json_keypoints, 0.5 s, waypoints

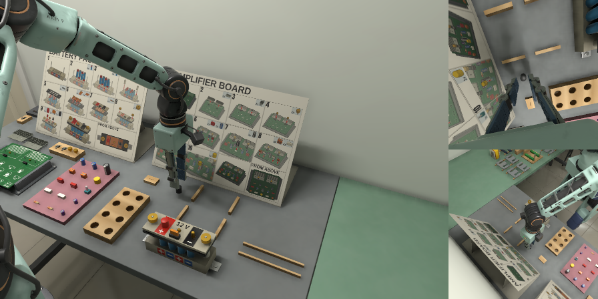R 507 227 55, 0 0 -100, -94 -34 0, 28. Base. Camera 81 -350 675, 58 55 -59, 70 -72 2
{"arm": {"points": [507.3, 226.9, 175.3, 529.5, 234.8, 55.2, 484.4, 218.6, 55.4]}, "base": [0.0, 0.0, 0.000]}

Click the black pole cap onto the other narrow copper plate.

{"arm": {"points": [506.7, 226.6, 150.2, 529.0, 233.9, 30.2, 484.7, 218.3, 30.2]}, "base": [-0.6, -0.3, 0.000]}
